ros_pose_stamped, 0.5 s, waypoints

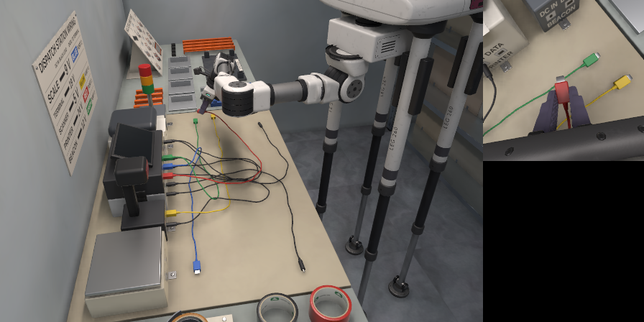R 546 -448 924, 32 -30 -90, -68 -74 1, 18. Base. Camera 1073 865 1649, -38 -72 -57, -88 48 -2
pose: {position: {x: 0.5459, y: -0.4476, z: 0.9237}, orientation: {x: 0.907, y: -0.353, z: 0.212, w: 0.086}}
gripper: {position: 0.0177}
base: {forward: 0.0000, left: 0.0000, turn_left: 0.000}

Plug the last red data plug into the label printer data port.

pose: {position: {x: 0.6391, y: -0.4639, z: 0.8936}, orientation: {x: 0.959, y: -0.168, z: 0.224, w: 0.042}}
gripper: {position: 0.0000}
base: {forward: -0.0001, left: 0.0000, turn_left: 0.000}
